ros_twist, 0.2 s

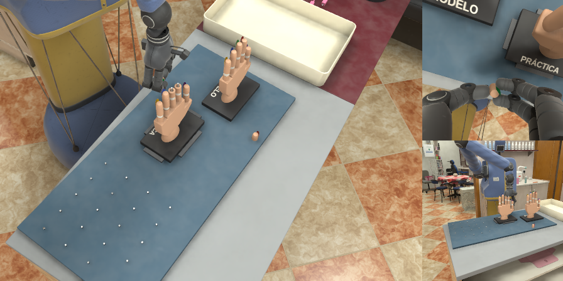R 530 31 77, 1 1 -100, 51 -86 0, 6, tips 0 -16 158, 15 14 160, -15 11 159. Camera 1225 -416 1101, -37 36 -85, 63 78 6

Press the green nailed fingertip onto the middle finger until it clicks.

twist: {linear: {x: 0.084, y: -0.030, z: 0.176}, angular: {x: 0.01, y: 0.01, z: -1.58}}
gripper: {position: 0.000}
thumb: {thumb_x: 0.000, thumb_y: 0.011, thumb_z: -0.005}
index: {index_x: 0.000, index_y: -0.006, index_z: -0.003}
middle: {middle_x: 0.000, middle_y: -0.007, middle_z: -0.001}
